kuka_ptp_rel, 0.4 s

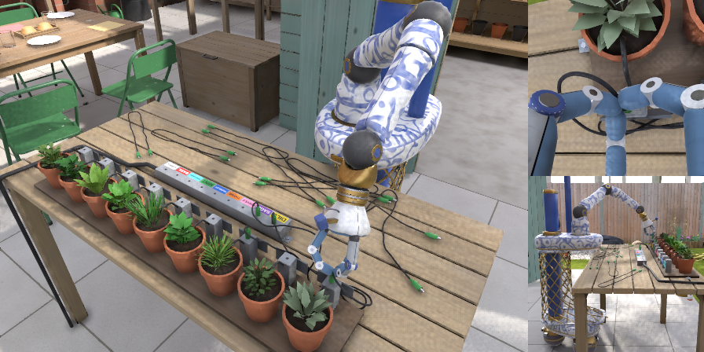R joints -53 52 -42 89 60 27 111, 653 253 122, 49 13 -86, -52 -75 -41, 2, tips 0 -3 133, 12 4 132, -10 6 131. Torso joints 559. Base. Camera 1145 458 736, -64 -49 -58, -60 80 -1

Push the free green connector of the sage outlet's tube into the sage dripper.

PTP_REL {A1 4.41, A2 7.41, A3 -4.29, A4 -17.64, A5 -9.78, A6 24.90, A7 12.23}
GRIP(0.0)
